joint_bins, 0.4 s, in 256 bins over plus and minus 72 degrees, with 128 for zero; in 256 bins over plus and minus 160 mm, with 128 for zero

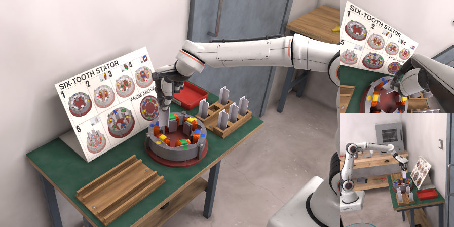R joints -25 12 95 -48 58 45, 661 194 184, 0 1 -100, 94 -34 -1, 0, tips 29 57 176, 29 75 177, 8 57 91, -14 53 84, -30 54 77. Torso joints 388. Base. Camera -103 924 961, 56 -56 -61, -68 -73 4

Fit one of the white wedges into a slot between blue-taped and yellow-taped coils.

122 133 122 118 141 142 0 128 128 128 128 128 128 128 128 128 128 128 128 128 128 128 128 128 128 128
